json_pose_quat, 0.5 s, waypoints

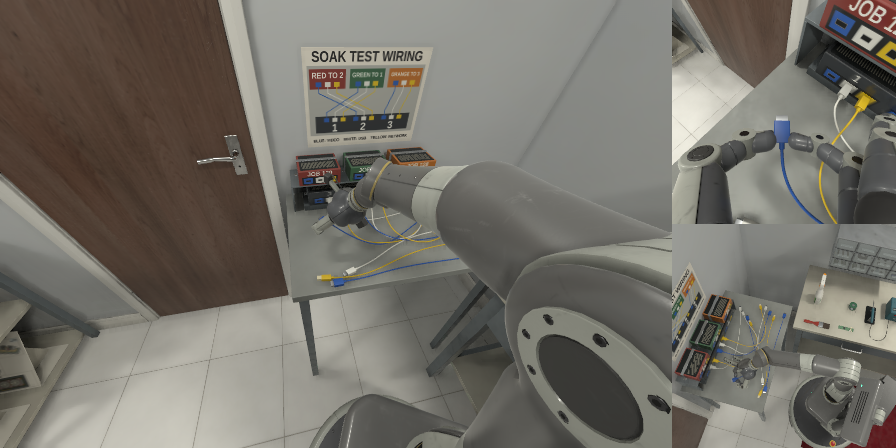R 533 375 97, 31 56 -77, 90 -43 5, 14, tips 0 -22 158, 30 119 162, 0 15 160, -30 125 156. Base. Head 17 41. Camera 37 207 559, 71 20 -67, 28 -96 1
{"arm": {"position": [0.533, 0.375, 0.097], "rotation": [0.160, -0.793, -0.508, -0.297], "gripper": 0.014, "thumb": [0.000, -0.022, 0.158], "index": [0.030, 0.119, 0.162], "middle": [0.000, 0.015, 0.160], "ring": [-0.030, 0.125, 0.156]}, "base": [0.000, 0.000, 0.000], "head": [0.289, 0.721]}

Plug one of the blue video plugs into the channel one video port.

{"arm": {"position": [0.626, 0.422, 0.055], "rotation": [0.077, -0.901, -0.275, -0.326], "gripper": 0.000, "thumb": [0.000, -0.003, 0.147], "index": [0.030, 0.124, 0.157], "middle": [0.000, -0.013, 0.140], "ring": [-0.030, 0.126, 0.156]}}
